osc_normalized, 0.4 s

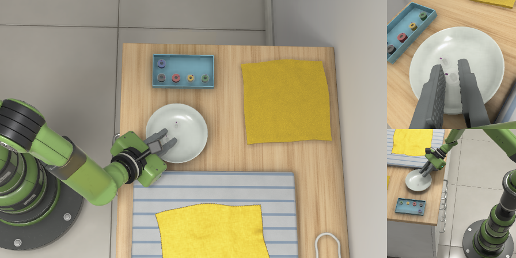R 500 -30 50, 59 59 -55, 71 -71 0, 18. Camera 481 -380 1313, 5 28 -96, 100 0 5

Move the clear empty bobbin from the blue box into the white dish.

[0.023, 0.022, -0.126, 0.000, 0.000, 0.000, 1.00]
